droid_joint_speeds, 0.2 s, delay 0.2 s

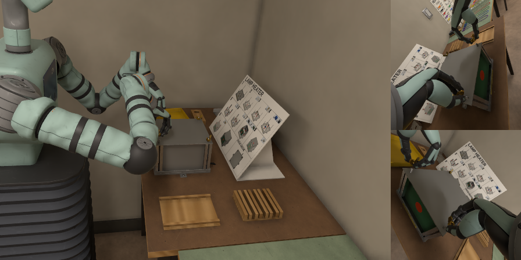R joints 68 28 -59 117 80 -120 114, 414 21 165, -3 -1 -100, 96 27 -3, 7, tips 13 29 104, 21 48 106, 5 48 105. L joints 26 26 0 127 98 -136 49, 414 195 165, -3 2 -100, -77 64 3, 6, tips 13 -29 104, 20 -46 105, 5 -49 105. Torso joints 302. Base. Camera 298 -986 708, 21 86 -46, 98 -19 8

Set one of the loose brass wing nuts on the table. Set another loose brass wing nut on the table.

[-0.06, 0.08, 0.09, -0.09, -0.09, 0.19, -0.33, 1.00, 0.000, 0.000, 0.000, 0.000, 0.000, 0.000, 0.000, 0.000, 0.000, 0.07, -0.02, 0.05, -0.17, -0.10, 0.04, -0.09, 1.00, 0.000, 0.000, 0.000, 0.000, 0.000, 0.000, 0.000, 0.000, 0.000, 0.000, 0.000, 0.000, 0.00]
